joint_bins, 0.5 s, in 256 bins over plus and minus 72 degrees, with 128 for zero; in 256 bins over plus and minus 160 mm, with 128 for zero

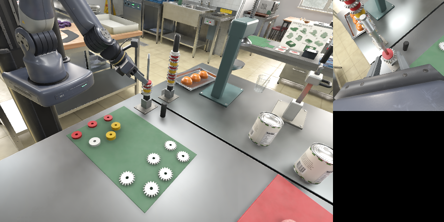R joints -3 25 114 78 33 65, 482 142 155, 44 56 -71, 79 -61 1, 45. Torso joints 495. Base. Camera 859 -420 512, -32 73 -61, 87 48 11

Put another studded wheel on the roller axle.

153 139 117 115 144 120 130 128 128 128 128
